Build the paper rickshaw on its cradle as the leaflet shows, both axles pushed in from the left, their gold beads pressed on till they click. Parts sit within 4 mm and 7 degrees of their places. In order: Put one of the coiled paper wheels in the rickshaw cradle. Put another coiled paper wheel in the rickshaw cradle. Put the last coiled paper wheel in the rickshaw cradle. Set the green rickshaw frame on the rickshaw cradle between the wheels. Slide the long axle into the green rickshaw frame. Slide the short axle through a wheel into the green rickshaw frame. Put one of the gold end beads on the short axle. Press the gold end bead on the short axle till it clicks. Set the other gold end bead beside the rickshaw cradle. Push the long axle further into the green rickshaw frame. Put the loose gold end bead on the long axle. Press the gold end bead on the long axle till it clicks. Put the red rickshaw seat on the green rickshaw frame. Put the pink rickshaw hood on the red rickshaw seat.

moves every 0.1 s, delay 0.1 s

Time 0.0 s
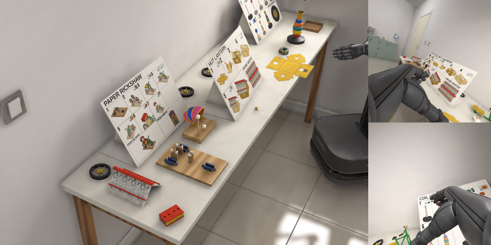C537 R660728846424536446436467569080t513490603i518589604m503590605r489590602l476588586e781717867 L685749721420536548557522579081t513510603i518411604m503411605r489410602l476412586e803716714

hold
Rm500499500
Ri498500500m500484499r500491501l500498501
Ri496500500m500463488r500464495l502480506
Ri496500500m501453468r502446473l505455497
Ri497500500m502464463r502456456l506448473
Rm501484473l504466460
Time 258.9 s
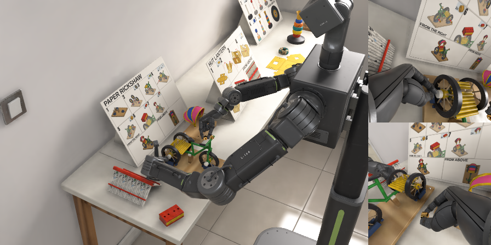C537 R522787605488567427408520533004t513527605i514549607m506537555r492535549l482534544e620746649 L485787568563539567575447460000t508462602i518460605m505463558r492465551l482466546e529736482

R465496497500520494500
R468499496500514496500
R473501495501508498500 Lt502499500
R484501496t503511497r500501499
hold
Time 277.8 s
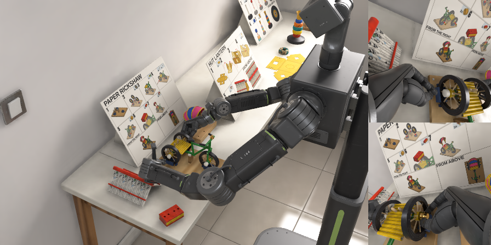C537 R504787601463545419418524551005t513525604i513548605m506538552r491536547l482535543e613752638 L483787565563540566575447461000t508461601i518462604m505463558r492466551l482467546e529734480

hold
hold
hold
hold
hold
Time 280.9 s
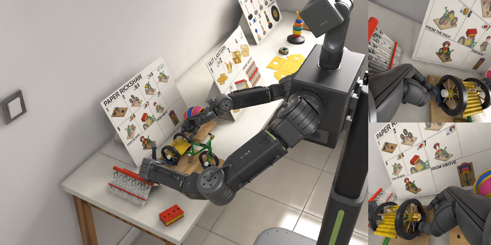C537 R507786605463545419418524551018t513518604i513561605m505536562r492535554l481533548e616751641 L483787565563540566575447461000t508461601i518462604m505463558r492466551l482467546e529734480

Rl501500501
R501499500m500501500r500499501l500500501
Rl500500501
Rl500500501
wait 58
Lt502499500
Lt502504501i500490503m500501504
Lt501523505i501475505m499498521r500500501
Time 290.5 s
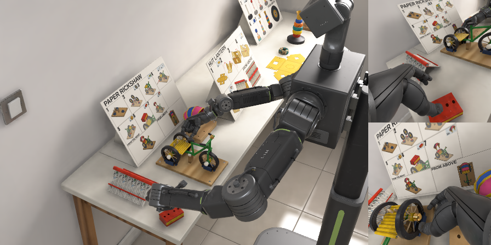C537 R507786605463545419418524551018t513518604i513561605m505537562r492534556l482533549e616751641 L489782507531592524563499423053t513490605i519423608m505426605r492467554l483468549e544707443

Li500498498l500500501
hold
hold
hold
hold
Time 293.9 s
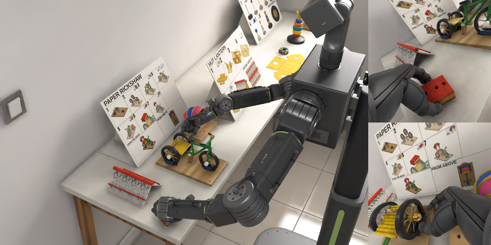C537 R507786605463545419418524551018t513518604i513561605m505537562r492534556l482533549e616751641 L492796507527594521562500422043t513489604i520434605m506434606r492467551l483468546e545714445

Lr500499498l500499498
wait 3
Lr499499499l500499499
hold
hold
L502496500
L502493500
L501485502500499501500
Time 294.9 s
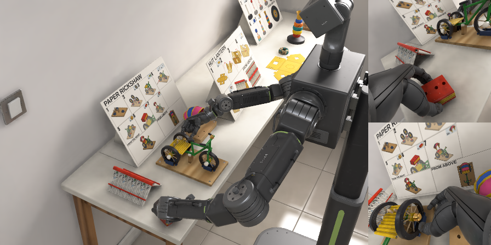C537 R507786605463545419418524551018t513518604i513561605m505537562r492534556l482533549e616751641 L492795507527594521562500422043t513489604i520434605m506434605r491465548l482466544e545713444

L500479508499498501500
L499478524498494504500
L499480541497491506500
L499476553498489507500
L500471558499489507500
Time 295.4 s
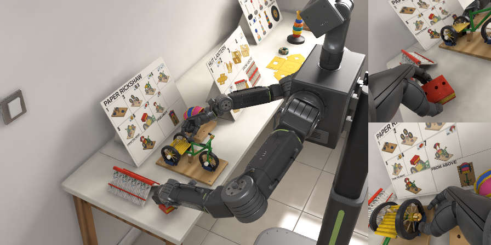C537 R507786605463545419418524551018t513518604i513561605m505537562r492534556l482533549e616751641 L491786519519596519569501428043t513489604i520434605m506434605r491465548l482466544e543709445

L500466558499489506500
L501465557500490505500
L501464556500490504500
L502466556501491502500
L504469557501492501500
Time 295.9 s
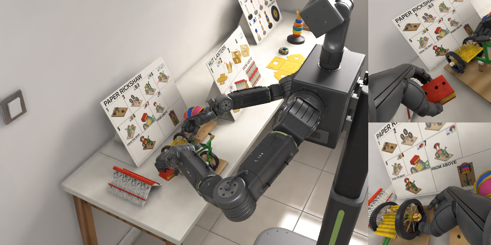C537 R507786605463545419418524551018t513518604i513561605m505537562r492534556l482533549e616751641 L490771545510597521579505439043t513489604i520434605m506434605r491465548l482466544e537720454

L506473558502493499500
L507481560503494498500t499492500
L508490562503494496500
L508504559503495495500e488525555
L508515554504496494500
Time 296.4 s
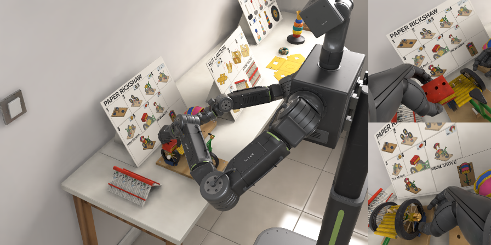C537 R507786605463545419418524551018t513518604i513561605m505537562r492534556l482533549e616751641 L492764570512596525585503447043t512490605i520434605m506434605r491465548l482466544e530731472

L508521542504497495500
L506520529503498496500
L504514514
L502507505
hold
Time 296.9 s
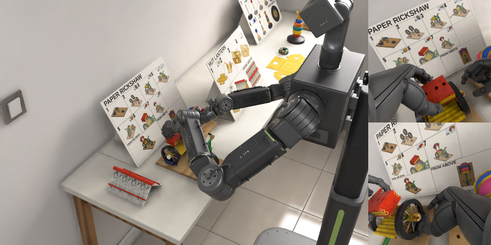C537 R507786605463545419418524551018t513518604i513561605m505537562r492534556l482533549e616751641 L494771585517594529587500450043t512490605i520434605m506434605r491465548l482466544e529739488

L501500499
hold
Lt501492499
hold
hold
L500500499
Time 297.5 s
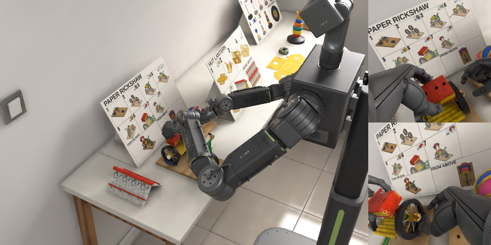C537 R507786605463545419418524551018t513518604i513561605m505537562r492534556l482533549e616751641 L494772585517594529587500450043t513490605i520434605m506434605r491465548l482466544e530739488

hold
hold
L501499499
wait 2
L501504500500501501500
L501508501499501502500
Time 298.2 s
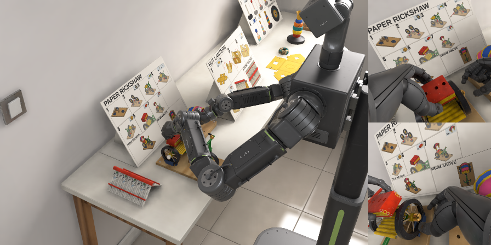C537 R507786605463545419418524551018t513518604i513561605m505537562r492534556l482533549e616751641 L494772585517594529587500450043t513490605i520434605m506434605r491465548l482466544e530739488

L501509501499501502500
L502506500
L501505500
L501505499
hold
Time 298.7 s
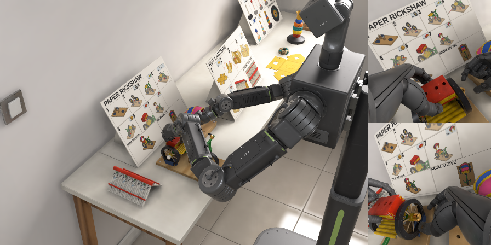C537 R507786605463545419418524551018t513518604i513561605m505537562r492534556l482533549e616751641 L494775585515595528586501449043t513490605i520434605m506434605r491465548l482466544e530740489

hold
hold
hold
L501502500500500501500
L501504500499499501500
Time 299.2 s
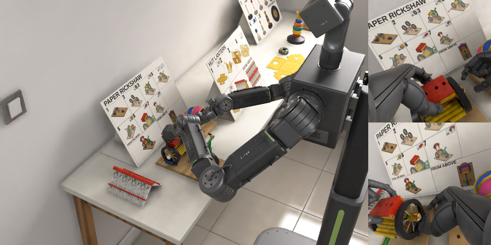C537 R507786605463545419418524551018t513518604i513561605m505537562r492534556l482533549e616751641 L494776585515595528586501449043t513490605i520434605m506434605r491465548l482466544e531741489

L501506500498499501500
L501506499
L501504499499500501500
hold
hold
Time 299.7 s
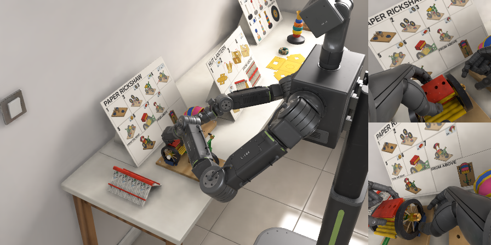C537 R507786605463545419418524551018t513518604i513561605m505537562r492534556l482533549e616751641 L494779585514595527587501450043t513489605i520434605m506434605r491465548l482466544e531741489

hold
L501500500t500494500i499502500m500504499
Lt500498500i500501500m500501500
Lt500501500i500499500m500499500
Lt500501500i500499500m500498500
L501499500t500502500i500498500m500498500
Lt500502500i500497500m500497500
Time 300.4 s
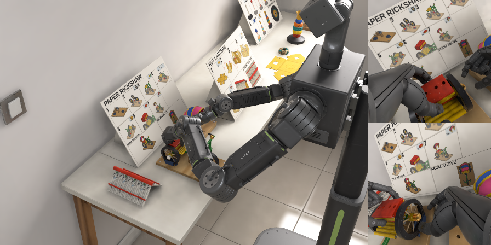C537 R507786605463545419418524551018t513518604i513561605m505537562r492534556l482533549e616751641 L494779585514596526587501450046t513491605i520432606m506432605r491465548l482466544e531741489

Lt500505500i500494500m500494500r500500501l500500501
L501497500i500494500m500494500r500502502l500500502
L501488499r500502503l500501502
L501477499t499501500r500501505l501502503
L501467499l501502503
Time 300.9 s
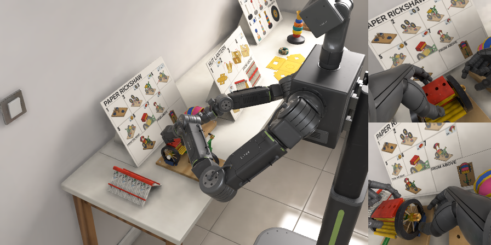C537 R507786605463545419418524551018t513518604i513561605m505537562r492534556l482533549e616751641 L494776585514595526587502450057t513496605i520426606m506426605r491467551l482466546e531741489

L501463500
L501466500
L501473500r500500501l500500501
L501484500
Ll500500501
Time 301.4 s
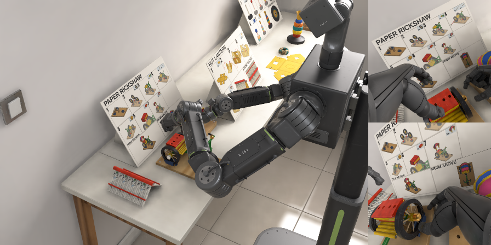C537 R507786605463545419418524551018t513518604i513561605m505537562r492534556l482533549e616751641 L494762585514595527587502450058t512496605i520426606m506426605r492467555l482468549e527737489

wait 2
Ll500499501
Lt500504500i500494499m499497500r500500501
Lt500516498i499482495m499488498r500498514l500500504
Lt500527492i498475491m499477493r497478536l499494525
Lt500529486i498471486m498470487r496441538l495466538
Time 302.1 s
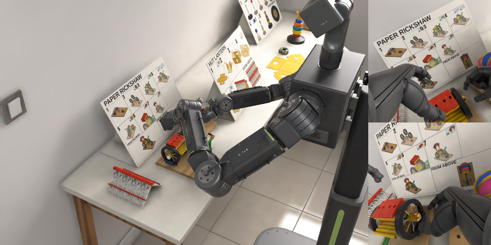C537 R507786605463545419418524551018t513518604i513561605m505537562r492534556l482533549e616751641 L494762585514595526587501450081t512510603i519410601m505414603r491465571l482468557e527736490

Lt498520486i499480488m499478489r496428519l490435521
Lt500511490m499486492r499447500l491436499
Lt501505495m500494496r502477493l496461485
Lr502489494l501485487
R503499499 L502499501500501501500t501497503i500503503m500503503r502500501l504504503
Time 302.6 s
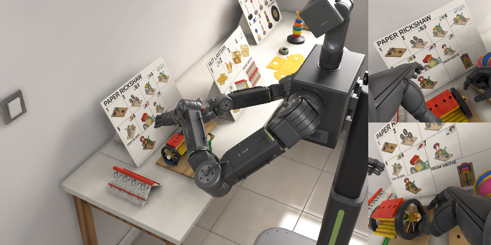C537 R507786605463545419418524551018t513518604i513561605m505537562r492534556l482533549e616751641 L494762585514595526587501450081t513531589i518390590m504390591r489395591l473399575e527736490

R514497497503501500500 L503496509500507503500t500491507i499509507m500509507r501508506l503504504e496495505
R528495495507502501500 L505494518500514505500t500488509i500512509m500512509r500512509l502505505
R544494496511503501500 L507492524500519507500t500490507i500512508m500511507r500505504l500503503
R553494500513502501500 L509492525500521508500t500493505i500505504m500505504r500504503
R558494507515499501500 L510492525501521509500i500504502m500503502
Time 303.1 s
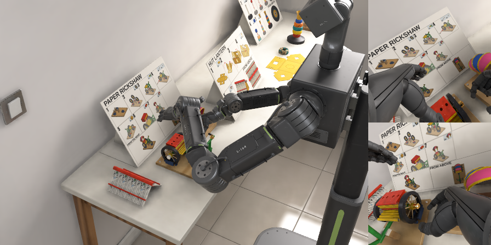C537 R518784604460552425419519556018t513518604i513561605m505537562r492534556l482533549e625753640 L496760592512596524576506435081t513520598i518402599m504402601r490401597l476405581e525735493

R557493513515496501500e550485521 L511491525501520509500t500502499
R555491518514492500500 L512492525500520509500t500505497i500502501
R553488522513489500500 L512493525500520509500t500500499r500501500
R549483523512487500500 L513493525500520509500m500501500
R544479521511486500500 L514494524499520509500t500493503i500502501m500503501
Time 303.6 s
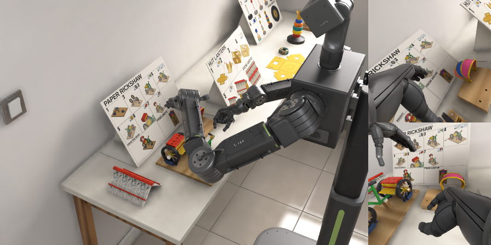C537 R545780614467569436413504549018t513518604i513561605m505537562r492534556l482533549e651742653 L501756605504598520547516413081t513518599i518405601m504404602r490404599l476406582e522731502

R536479517508487500500 L515494524499520509500t500498501i499500500m499500500
R526482512505490500500 L515496524499520509500t500498501i500502501m500501500
R515489507503494500500 L515497523499520509500t500501500i500499500m500499500
R507495502 L515499523498520509500m500499500
L515501523498520510500i500499499
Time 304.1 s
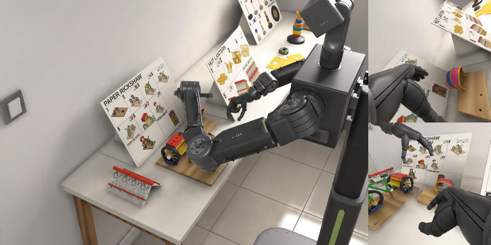C537 R555774620475574438408500538018t513518604i513561605m505537562r492534556l482533549e658727662 L506755615497598518518518403081t513516600i518406601m503405602r490404599l476406582e520729510

L515503524498519510500
L514505524498519510500
L514508523497519509500
L513511523496520509500
L512514523496520509500
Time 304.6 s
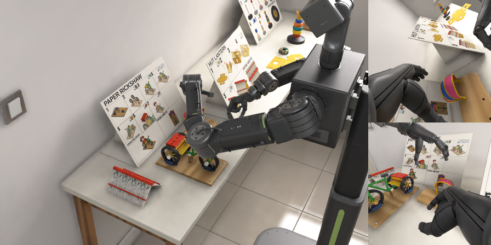C537 R556774620475574438407500538018t513518604i513561605m505537562r492534556l482533549e658726663 L513758627487598515481512403081t513516600i518405601m503404602r490404599l476406582e521725525

L510517524496519510500
L509520524496519510500
L507521521496517509500
L505519517497514507500
L503513510498509504500
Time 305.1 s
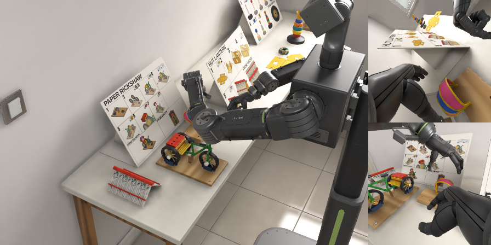C537 R556774620475574438407500538018t513518604i513561605m505537562r492534556l482533549e658726663 L515767637478597513455502411081t513516600i518405601m503404602r490404599l476406582e526723538

hold
hold
hold
hold
hold
L501499499
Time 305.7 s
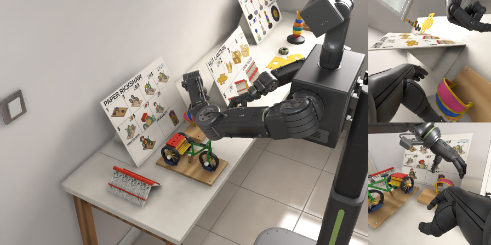C537 R556774620475574438407500537018t513518604i513561605m505537562r492534556l482533549e658726663 L516769640476596513450500413081t513516600i518405601m503404602r490404599l476406582e528723542

R500499498
R500499497
hold
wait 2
L500511497501500501500
L499523496
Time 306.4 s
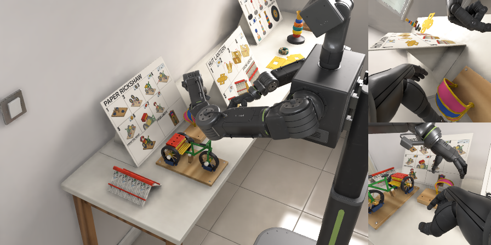C537 R555774619475574438407500538018t513518604i513561605m505537562r492534556l482533549e658727662 L516769640476596513450500413081t513516600i518405601m503404602r490404599l476406582e528723542

L499531496
L500530497
L501525498
L501519499
L501510499
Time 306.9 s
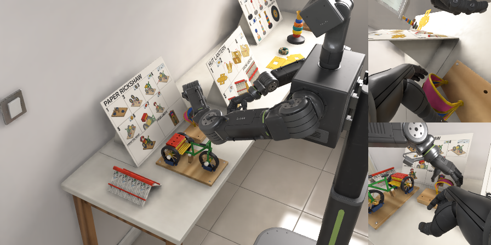C537 R555774619475574438407500538018t513518604i513561605m505537562r492534556l482533549e658727662 L516782639476596514450500413081t513516600i518405601m503404602r490404599l476406582e532729543

L500504498
hold
hold
hold
Lt500497502i500501501m500503502r500502501l500506504
L501499499t500492504i500506504m500509503r500507503l501510507
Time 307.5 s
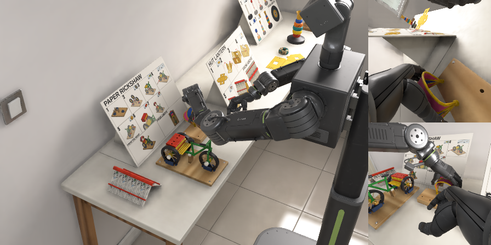C537 R555774619475574438407500537018t513518604i513561605m505537562r492534556l482533549e658727662 L515784639476596514450500413081t513516600i518405601m503404602r490404599l476407582e533729543

Lt500488504i500510505m500512503r500511503l501512507
Lt500487503i500513504m500512502r500510502
Lt500494501i500512502m500511501r500510501
L501499499t500503499i500498499m500499500r500504501l500499499
Lt500499501i500496500m500498500
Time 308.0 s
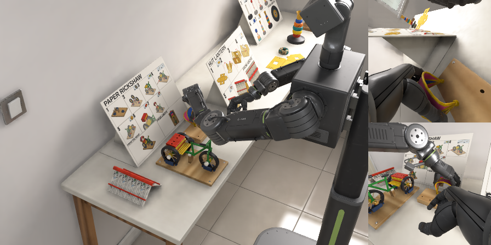C537 R556774619475574438407500538018t513518604i513561605m505537562r492534556l482533549e658727662 L516784639476596514450500413075t513506604i518418605m503419606r490418602l477420590e533729543

Lt500496502
Lt500491503i500506502m500506500r500503500l499500500
Li500509502r500506500l499502501
hold
Li500507501m500503500r500503500
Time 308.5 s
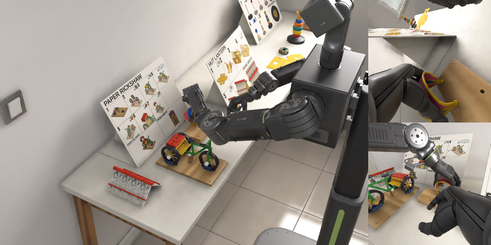C537 R556774619475574438407500537018t513518604i513561605m505537562r492534556l482533549e658727662 L516784639476596514450500413081t512509604i518413605m503419606r490421602l477422591e533729543

Lr500499500
hold
hold
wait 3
L500497498
L500494499
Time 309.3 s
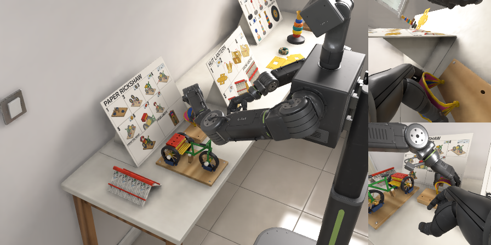C537 R556774619475574438407500538018t513518604i513561605m505537562r492534556l482533549e658727662 L516784639476596514450500413079t513509604i518414605m503420606r490421602l477423591e533729543

L499488499
L499483498t501489503i500503500e493491498
L498479494500500502500
L496475488499500504500t501492502m500502500
L490470476498500506500t500495501
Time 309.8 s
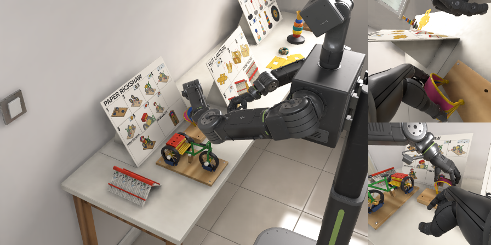C537 R555774619475574438407500537018t513518604i513561605m505537562r492534556l482533549e658727662 L515778638474596514450499413069t513502606i518419607m503421606r490421602l477423591e530727542

L484465466498501507500i500501500
L479463458498501507500
L476463455499501506500i500499499
L474466453499500504500i500497499
L472469451t499504498i500494498m500502500r500503500l500501500e483485456
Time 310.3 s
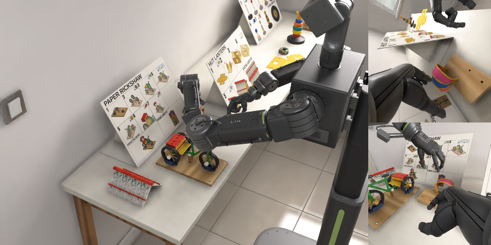C537 R555774619475574438407500537018t513518604i513561605m505537562r492534556l482533549e658727662 L505760620464592512450492414062t513498607i517424608m503423606r490421602l477423591e518720522

L472475448500500500500t500499498i500499498e486486453
L473481445502500499500i500501498
L477492444503500497500t500500499
L483501448503500495500t500499500i500499499
L491504466i500498500m500501500
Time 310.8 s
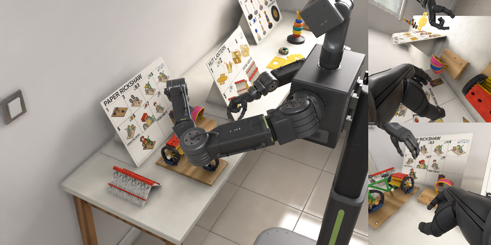C537 R555774619475574438407500537018t513518604i513561605m505537562r492534556l482533549e658727662 L495753598465593515450495413060t513497605i517425606m503425606r490424602l477424591e515717504

Lt500493500i500501500m500502499
L499501496t500501500i500499500m500500499
Lt500496500i500502500m500501500
Lt500502500m500499501
L501500499
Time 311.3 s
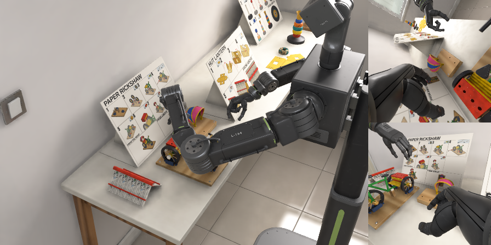C537 R555774619475574438407500538018t513518604i513561605m505537562r492534556l482533549e658727662 L493755592467593515450497413056t513494605i517425606m503426605r490424602l477424591e516718496

L504501504500499500500t500508500i500495500m500493500r500495500l500495498
L510504515500496499500t500513499i500492500m500488499r500489500l500491496
L516506528499494497500t500516497i500484497m500484498r500487499l500487494
L522506540499493496500t500515495i500485495m500485497r500485496l501491495
L526505548499493497500m500490497l500493495
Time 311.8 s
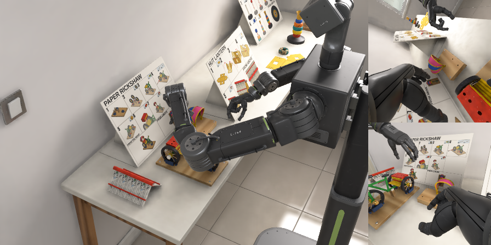C537 R555774619475574438407500538018t513518604i513561605m505537562r492534556l482533549e658727662 L498757601470594512455497411081t513511603i517410603m503409604r490410601l477412585e516719504

L528505552500495497500l500495496
L528506553500498498500
L527508553501501498500
L526512551501503498500
L523518548501505498500
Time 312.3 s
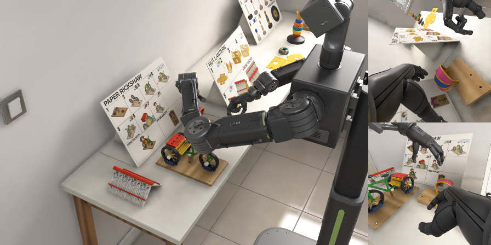C537 R555774619475574438407500538018t513518604i513561605m505537562r492534556l482533549e658727662 L509760623473596510458498409081t513516600i517405601m503404602r490404599l477407581e519721523

L520521540501506499500
L515520529501506500500
L509515517501505500500
L504508507
L502503502
